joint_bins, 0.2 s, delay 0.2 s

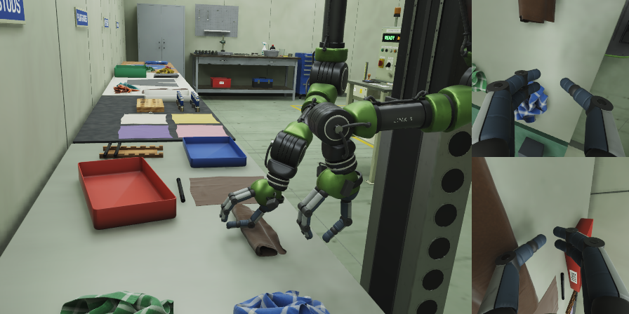R joints -50 -10 80 -14 -60 56, 406 -9 861, 83 0 -55, 55 0 83, 11, tips 0 -15 146, 12 13 147, -12 14 147. L joints -5 -31 114 2 -106 5, 259 205 922, 31 0 -95, -95 0 -31, 31, tips 0 24 146, 12 -23 146, -12 -23 146. Torso joints 832. Base. Camera 609 937 1316, -21 -93 -29, -98 21 4

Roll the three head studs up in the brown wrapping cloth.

128 128 128 128 128 128 23 128 128 128 128 128 128 128 128 128 128 128 128 128 128 128 62 128 128 128 128 128 128 128 128 128 128 128 128 128
